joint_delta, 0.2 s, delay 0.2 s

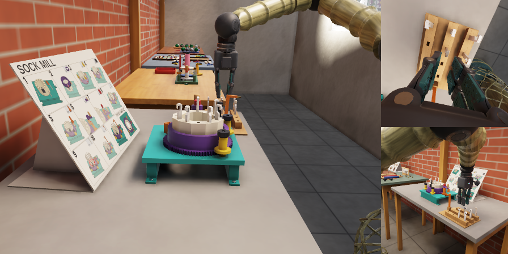R joints 153 67 22 123 -75 -74 -51, 575 -421 115, 0 0 -100, -100 -2 0, 24. Torso joints 545. Base. Camera 657 751 346, 3 -95 -30, -100 -4 3

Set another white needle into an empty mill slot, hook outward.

R477499491502480526505496 B500500500
